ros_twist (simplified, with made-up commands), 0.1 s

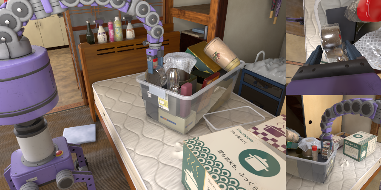R 703 -105 365, 0 0 -100, 93 37 0, 76. Base. Camera 130 -1119 827, 38 79 -48, 89 -45 -4

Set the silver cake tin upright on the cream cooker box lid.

twist: {linear: {x: 0.008, y: -0.001, z: 0.007}, angular: {x: 0.01, y: 0.04, z: 0.00}}
gripper: {position: 0.069}
cmd_vel: {linear: {x: 0.000, y: 0.000}, angular: {z: 0.00}}
